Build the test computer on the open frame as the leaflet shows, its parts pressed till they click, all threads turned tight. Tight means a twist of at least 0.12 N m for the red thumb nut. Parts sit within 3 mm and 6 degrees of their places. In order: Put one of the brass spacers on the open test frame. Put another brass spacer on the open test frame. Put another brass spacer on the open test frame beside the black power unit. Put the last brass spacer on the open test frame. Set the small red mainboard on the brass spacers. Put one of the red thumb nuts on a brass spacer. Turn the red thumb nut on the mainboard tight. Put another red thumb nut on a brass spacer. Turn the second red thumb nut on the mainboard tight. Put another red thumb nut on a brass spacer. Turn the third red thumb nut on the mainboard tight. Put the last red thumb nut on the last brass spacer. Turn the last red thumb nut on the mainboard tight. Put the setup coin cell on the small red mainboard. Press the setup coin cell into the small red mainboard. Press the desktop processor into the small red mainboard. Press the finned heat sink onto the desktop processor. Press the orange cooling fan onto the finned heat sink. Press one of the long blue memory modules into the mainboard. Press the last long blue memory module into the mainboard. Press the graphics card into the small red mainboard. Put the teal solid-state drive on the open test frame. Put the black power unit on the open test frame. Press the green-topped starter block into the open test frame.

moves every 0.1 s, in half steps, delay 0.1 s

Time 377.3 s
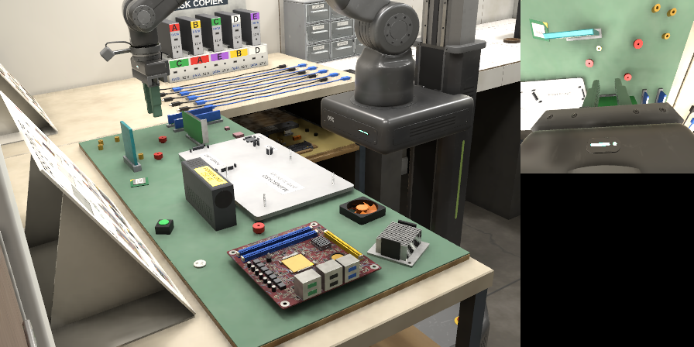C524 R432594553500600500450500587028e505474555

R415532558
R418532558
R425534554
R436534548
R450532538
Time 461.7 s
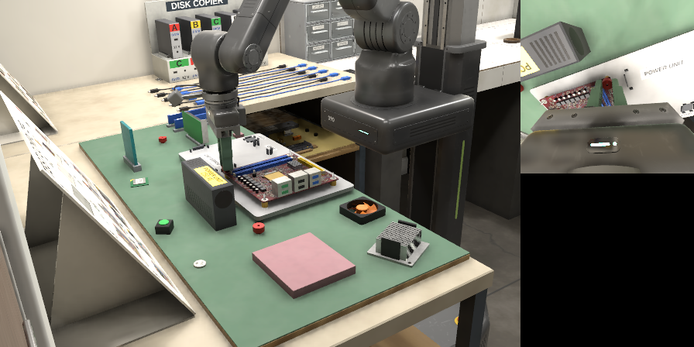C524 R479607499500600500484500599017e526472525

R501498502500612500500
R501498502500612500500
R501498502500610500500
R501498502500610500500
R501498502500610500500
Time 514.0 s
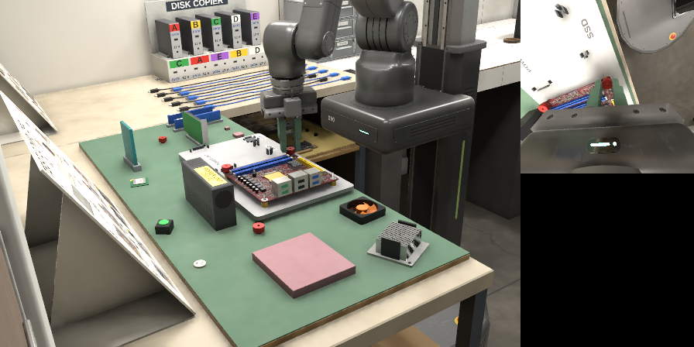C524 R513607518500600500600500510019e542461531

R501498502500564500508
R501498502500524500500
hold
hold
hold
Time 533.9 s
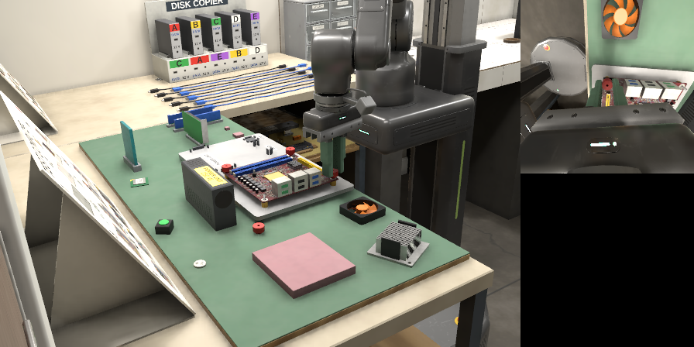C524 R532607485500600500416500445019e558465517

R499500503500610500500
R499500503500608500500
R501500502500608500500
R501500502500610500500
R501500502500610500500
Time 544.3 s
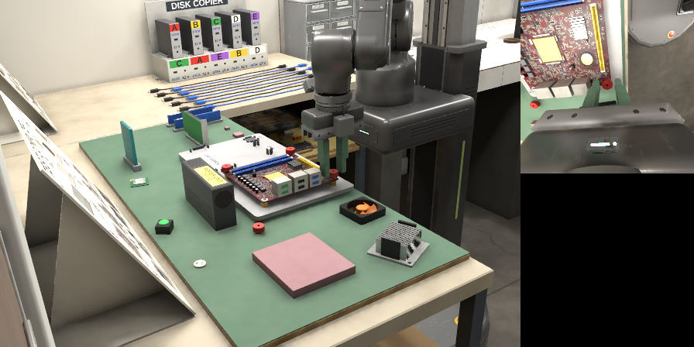C524 R532607485500600500583500556027e558465517

R501498502500388500500
R499498503500388500500
R499500503500390500500
R499500503500390500500
R501498502500390500500
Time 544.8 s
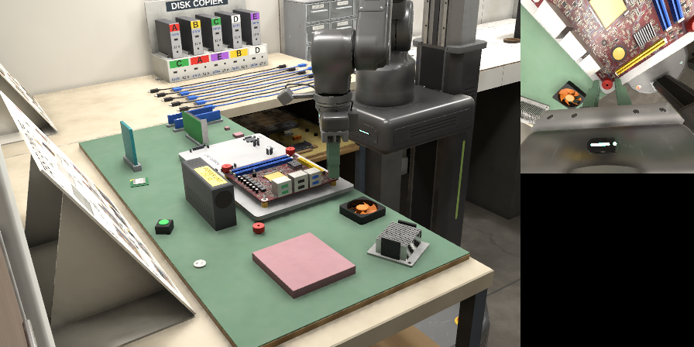C524 R532607485500600500483500599027e558465517

R501498502500390500500
R501498502500390500500
R499500503500390500500
R499500503500388500500
R499498503500388500500
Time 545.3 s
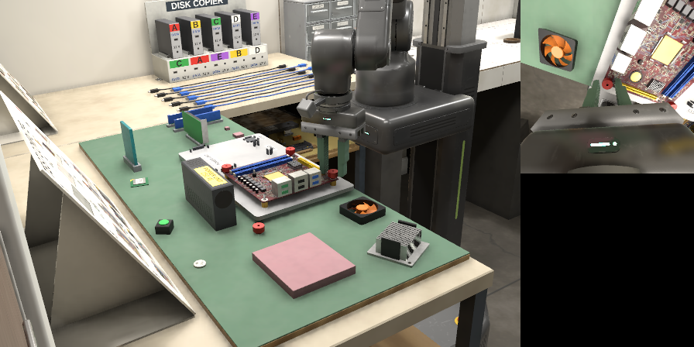C524 R532607485500600500411500545027e558465517

R501498502500390500500
R501498502500390500500
R501500502500390500500
R499498503500390500500
R499498503500390500500
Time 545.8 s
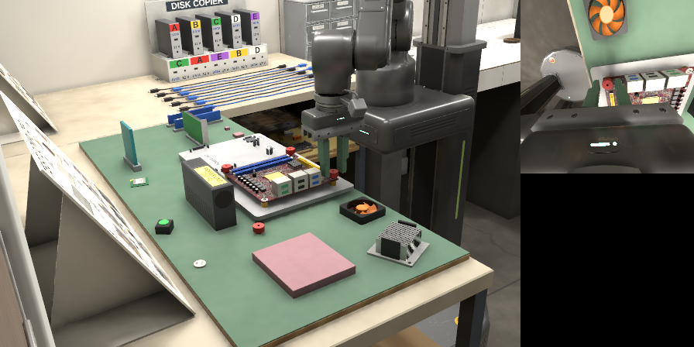C524 R532607485500600500416500446027e558465517

R499498503500390500500
R501500502500388500500
R501500502500388500500
R501498502499390498500
R499498503499390498500
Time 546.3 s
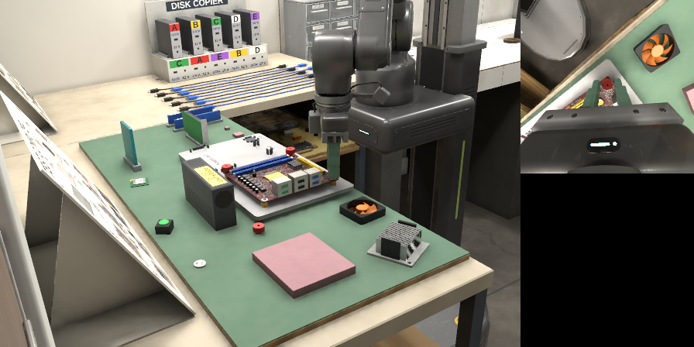C524 R532607485500600501505501400027e558465516

R498498501498390501500
R499500503498390501500
R501498502500396500500
R501498502500436500500
R501498502500478500500
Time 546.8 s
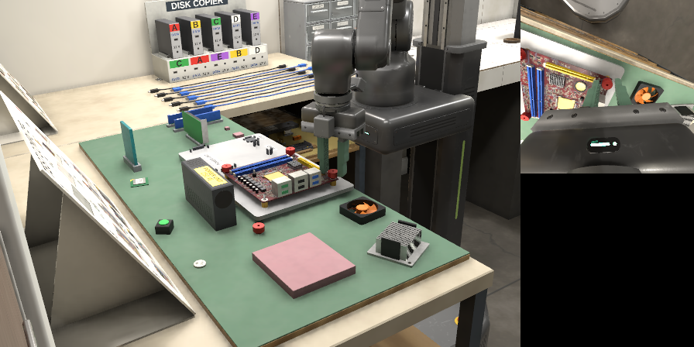C524 R532607485500600500585500448027e558465517

R499500503500496500500
R499500503500500500473
hold
hold
hold
hold
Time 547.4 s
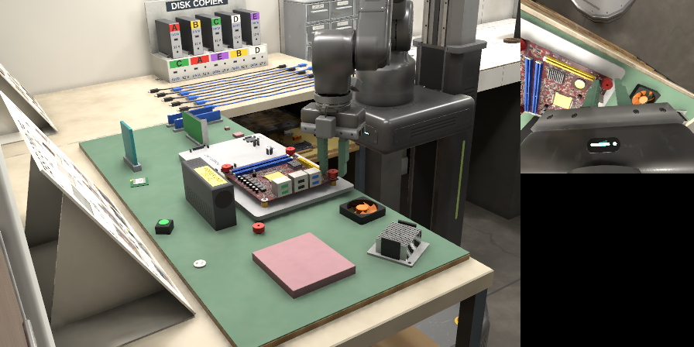C524 R532607485500600500587500451026e558465516

hold
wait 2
R501498502500546500500
R501498502500592500500
R501498502500610500500
R501498502500610500500
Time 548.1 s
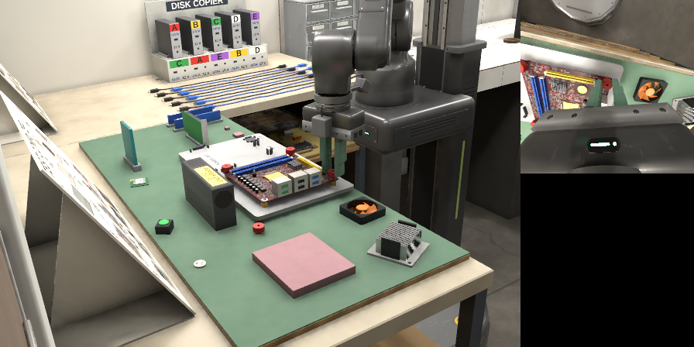C524 R532607485500600500566500425019e558465516

R501498502500610500500
R499498503500610500500
R499498503500610500500
R499498503500612500500
R501498502500612500500
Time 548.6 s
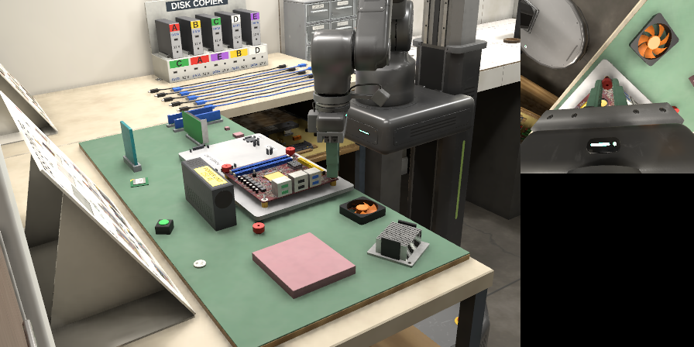C524 R532607485500600500469500405019e558465516

R501498502500610500500
R501498502500610500500
R499498503500610500500
R499498503500610500500
R499498503500612500500
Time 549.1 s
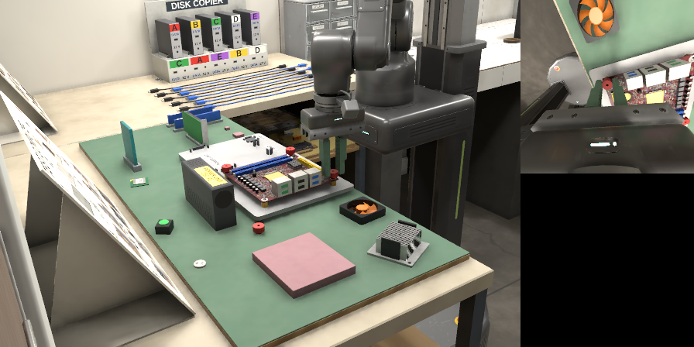C524 R532607485500600500402500479019e558465517

R501498502500612500500
R501498502500610500500
R501498502500610500500
R501498502500610500500
R501498502500610500500
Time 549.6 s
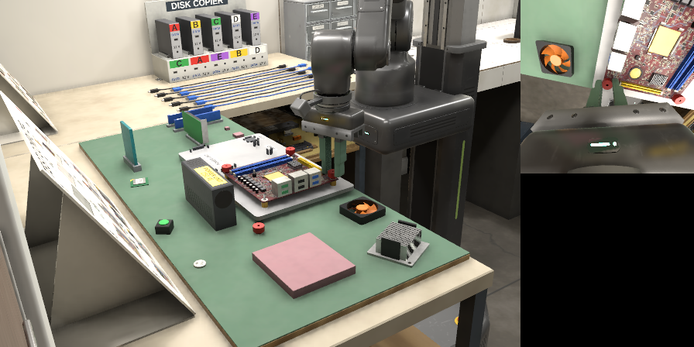C524 R532607485500600500432500574019e558465517

R501498502500612500500
R501498502500612500500
R501498502500610500500
R501498502500610500500
R501498502502610499500
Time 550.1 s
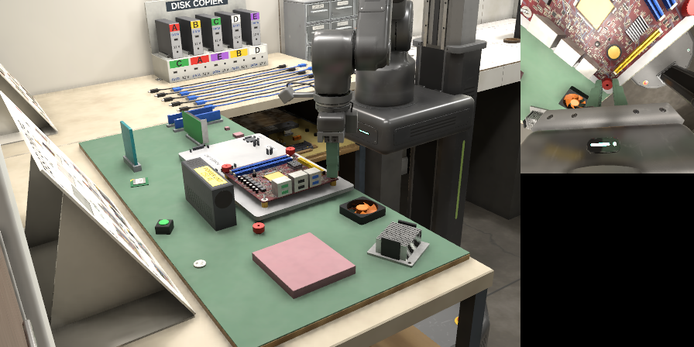C524 R532607485500600500529501596019e558465517

R501498502502610499500
R501498502500612500500
R501498502500612500500
R501496502500602500510
R501496502498564501508
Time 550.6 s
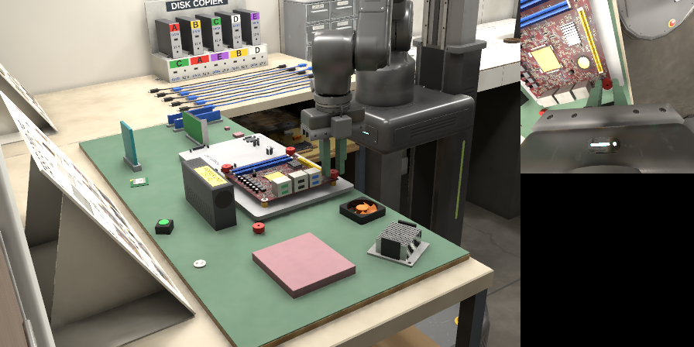C524 R532607485500600500597500523019e558465516

R501496502498524501500
hold
R499500503
hold
hold
hold
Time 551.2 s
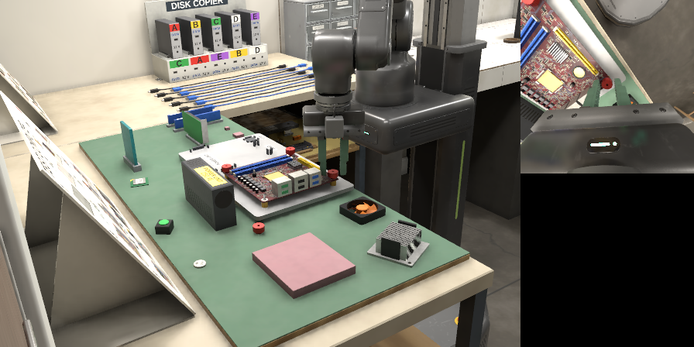C524 R532607485500600500600500494027e558465517

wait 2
R501498502500454500500
R501498502500408500500
R499498503500390500500
R499500503500390500500
R499500503500390500500
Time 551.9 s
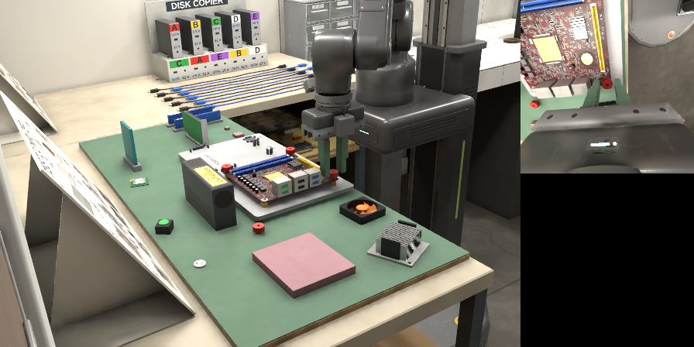C524 R532607485500600500577500564027e558465517

R501498502500388500500
R501498502500388500500
R501498502500390500500
R499500503500390500500
R499498503500390500500
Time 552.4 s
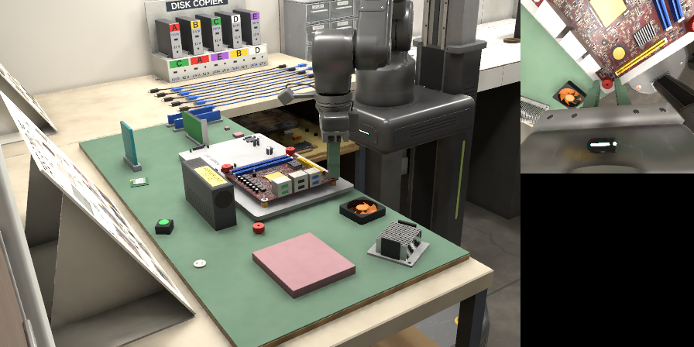C524 R532607485500600500494500600027e558465517

R499498503500390500500
R501498502500390500500
R501500502500390500500
R501500502500388500500
R499498503500388500500
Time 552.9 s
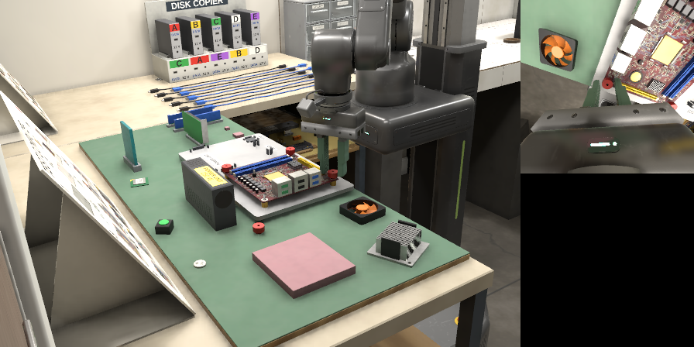C524 R532607485500600500411500545027e558465517

R499498503500390500500
R499498503500390500500
R501500502501390502500
R501500502500390500500
R501498502500390500500
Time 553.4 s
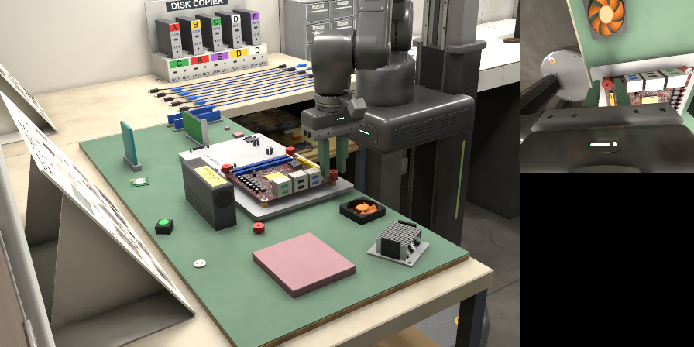C524 R532607485500600500416500446027e558465517

R499498503498390501500
R499498503500388500500
R499498503500388500500
R501500502500390500500
R501500502500390500500
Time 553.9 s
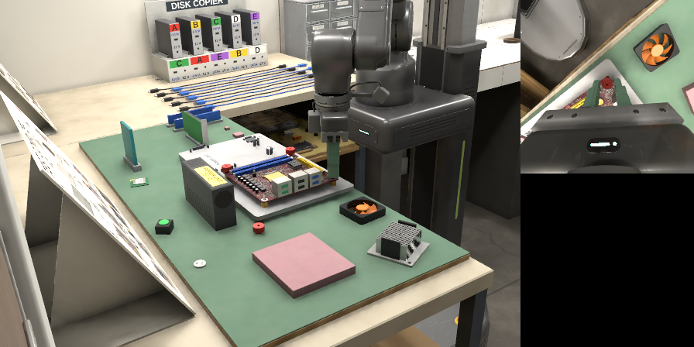C524 R532607485500600500505500400027e558465517

R501498502500390500500
R499498503500390500500
R499498503500396500500
R499500503499436498500
R501500502499478498500
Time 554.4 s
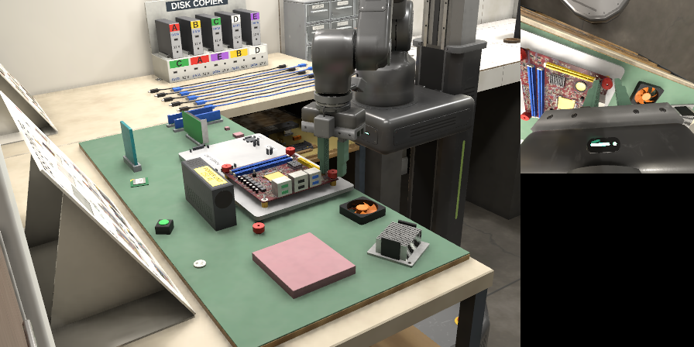C524 R532607485500600500585500448027e558465517

hold
R501498502500500500473
hold
hold
hold
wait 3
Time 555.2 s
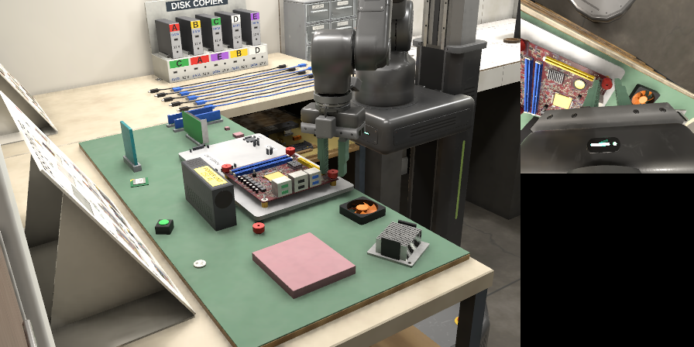C524 R532607485500600500587500451020e558465517

hold
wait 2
R500498500498546501500
R500498500498592501500
R498498501500610500500
R499498503500610500500
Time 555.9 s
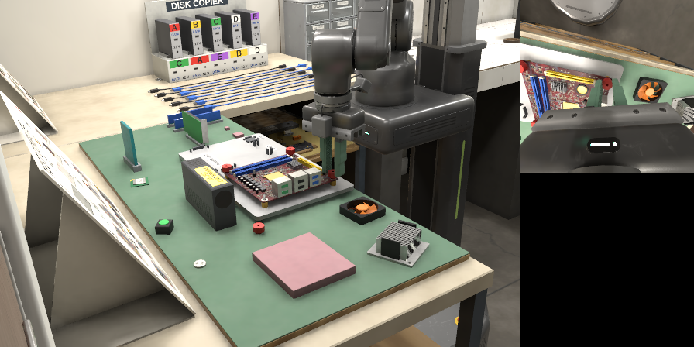C524 R532607485500600500566500425018e558465517

R499498503500610500500
R499498503500610500500
R499498503500612500500
R499498503500612500500
R499498503500610500500
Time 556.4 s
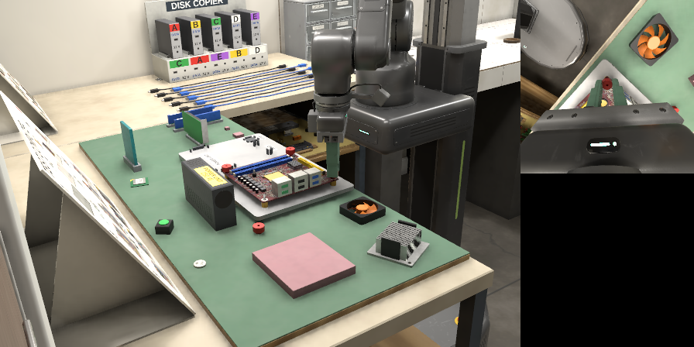C524 R532607485500600500469500405018e558465517

R499498503500610500500
R499498503500610500500
R499498503500610500500
R499498503500612500500
R499498503500612500500
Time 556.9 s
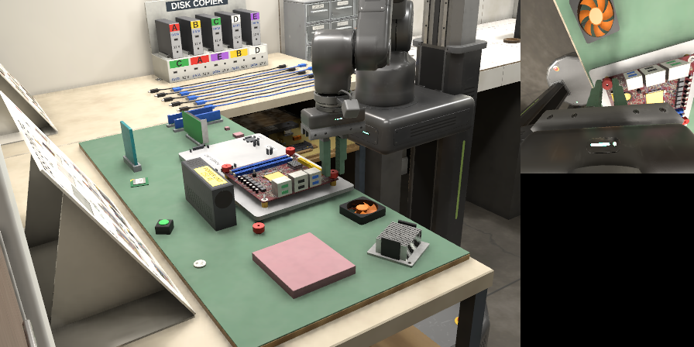C524 R532607485500600500402500479018e558465517

R501498502500610500500
R501498502500610500500
R501498502499610498500
R501498502499610498500
R501498502500612500500
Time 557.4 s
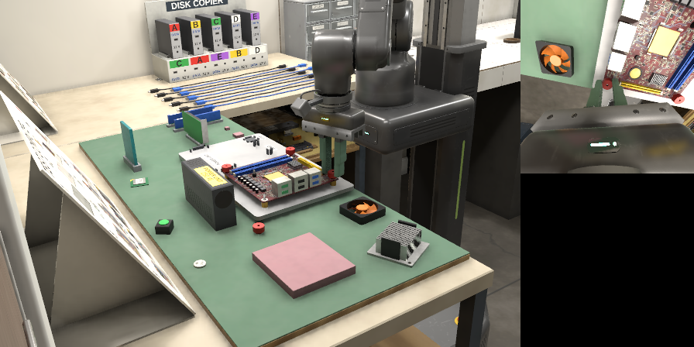C524 R532607485500600500432500574018e558465516

R501498502500612500500
R501498502500610500500
R501498502500610500500
R501498502500610500500
R501498502500610500500
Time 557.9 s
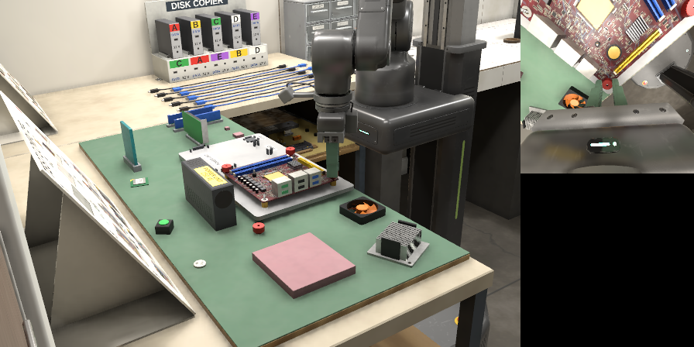C524 R532607485500600500529500596018e558465516

R501498502500612500500
R501498502498612501500
R501498502498610501500
R501498502498602501510
R501498502500564500509
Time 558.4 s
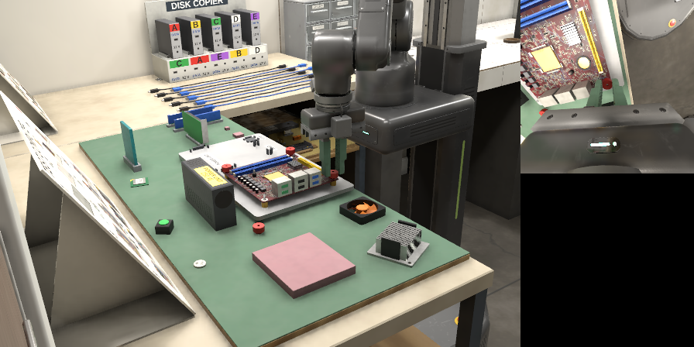C524 R532607485500600500597500523018e558465516

R501498502500524500500
hold
hold
hold
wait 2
R499498503500454500500
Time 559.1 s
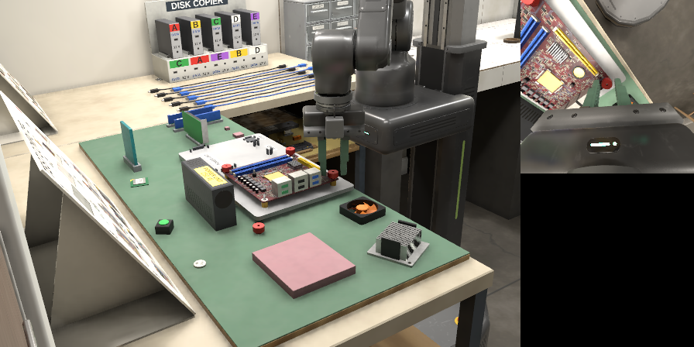C524 R532607485500600500600500494027e558465516

R499498503499406498500
R501498502499390498500
R501498502500390500500
R501498502500390500500
R499500503500390500500
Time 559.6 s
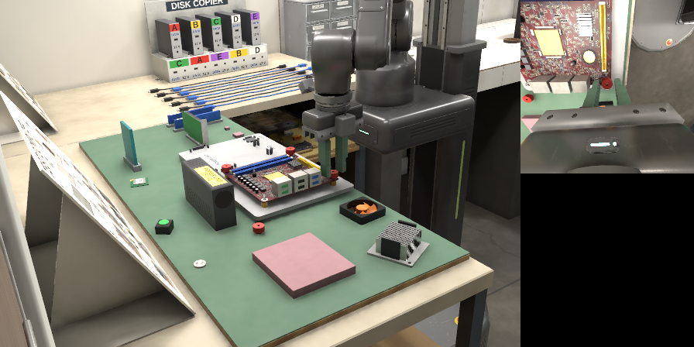C524 R532607485500600500577500564027e558465517

R498500501500390500500
R499498503500390500500
R501498502500390500500
R501498502500388500500
R501500502500388500500
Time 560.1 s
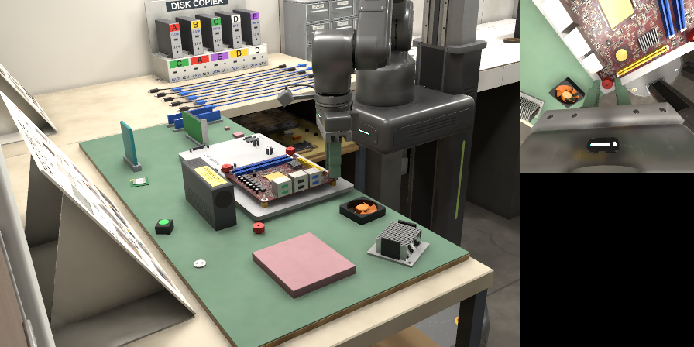C524 R532607485500600500484500599027e558465517

R499500503500390500500
R499498503500390500500
R499498503500390500500
R501498502500390500500
R501500502500390500500
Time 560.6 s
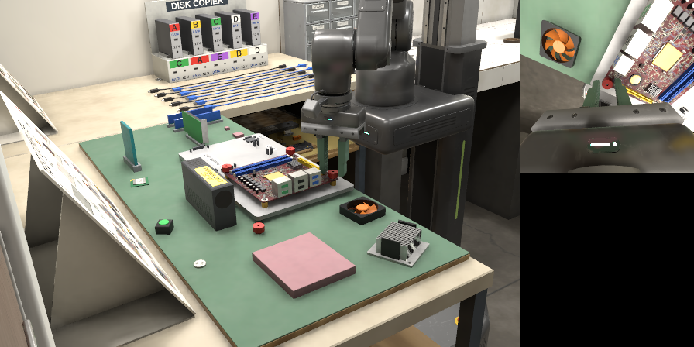C524 R532607485500600500407500536027e558465517

R499500503500388500500
R499498503500388500500
R501498502500390500500
R501498502500390500500
R499498503500390500500
